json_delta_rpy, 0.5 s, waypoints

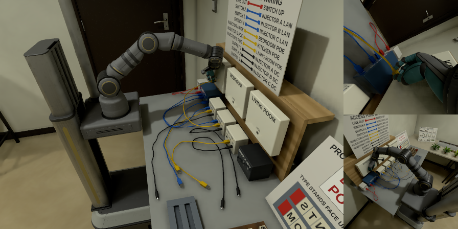R 595 88 913, 25 2 -97, -5 100 0, 6, tips 14 31 104, 26 49 105, 6 51 106. Base. Camera 231 -940 1455, 9 81 -58, 98 -16 -7

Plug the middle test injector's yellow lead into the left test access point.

{"arm": {"position": {"x": 4.6, "y": -0.5, "z": -0.7}, "rotation": {"roll": -0.2, "pitch": -0.5, "yaw": -0.4}, "grip": 0.00, "thumb": {"thumb_x": 5.0, "thumb_y": 38.9, "thumb_z": -26.0}, "index": {"index_x": -9.9, "index_y": -17.9, "index_z": -8.3}, "middle": {"middle_x": -2.5, "middle_y": -22.8, "middle_z": -13.1}}, "base": {"forward": 0.9, "left": 0.0, "turn_left": 0.0}}
